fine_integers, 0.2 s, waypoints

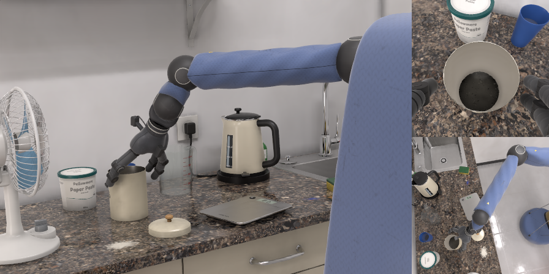R 1103 23 123, 60 15 -78, 24 -97 0, 126, tips 0 -75 177, 15 73 178, -15 73 178. Camera -484 736 538, 84 -51 -18, -52 -85 -4
110289,2342,12322,-28746,-3552,-10005,12565,0,-7484,17658,1517,7334,17800,-1517,7327,17832

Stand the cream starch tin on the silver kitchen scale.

111847,2665,10245,-28718,-3541,-10093,11676,0,-6985,17658,1517,6834,17800,-1517,6927,17832
